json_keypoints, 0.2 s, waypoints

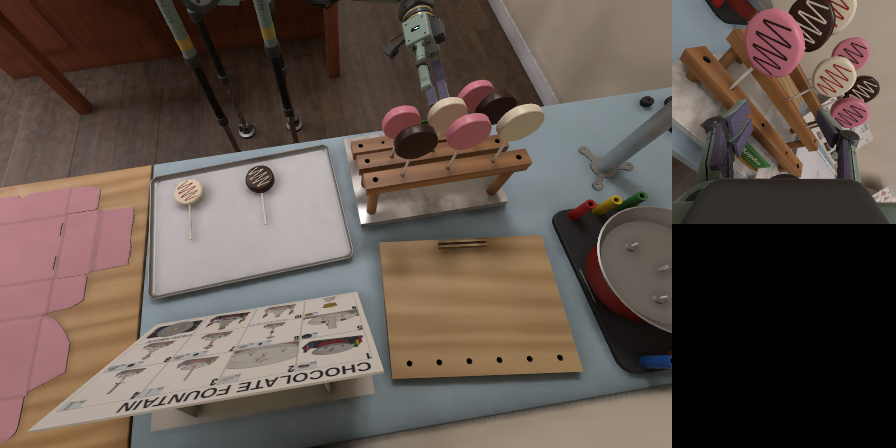R 651 506 160, 95 2 -31, 27 -54 79, 83. Base. Camera 1156 245 694, -40 2 -92, 14 99 -4
{"arm": {"points": [536.9, 503.7, 197.5, 636.9, 534.1, 119.2, 664.8, 477.9, 201.2]}, "base": [0.0, 0.0, 0.000]}

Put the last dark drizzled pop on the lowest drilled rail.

{"arm": {"points": [547.1, 460.6, 204.5, 640.0, 499.3, 122.5, 669.1, 424.0, 179.6]}, "base": [0.2, 0.1, 0.000]}
